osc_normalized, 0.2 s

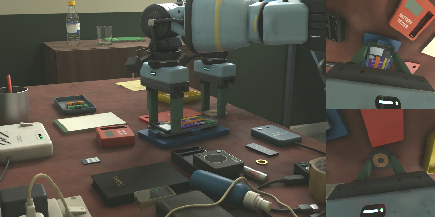R 420 -109 13, 0 0 -100, 18 -98 0, 53. L 616 30 39, -1 0 -100, 19 -98 0, 73. Camera 954 828 300, -37 -89 -26, -92 39 0

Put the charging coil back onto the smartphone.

[0.020, 0.018, 0.093, 0.000, 0.000, 0.000, 0.14, -0.031, 0.032, 0.069, 0.000, 0.000, 0.000, -0.40]
